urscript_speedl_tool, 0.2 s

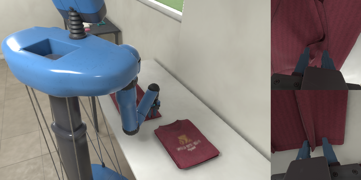R 135 1020 1182, 0 100 0, 91 0 41, 32. L -159 1009 1601, 1 100 0, -91 1 -41, 32. Base. Camera 1050, 1 56 83, 100 -2 0

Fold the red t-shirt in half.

speedl(in_tool([-0.001, -0.035, 0.001, 0.00, 0.00, 0.00]), a=5) # right
rq_move(168) # right
speedl(in_tool([0.025, 0.043, -0.001, 0.00, 0.00, 0.00]), a=5) # left
rq_move(168) # left
set_base([0.000, 0.000, 0.00])
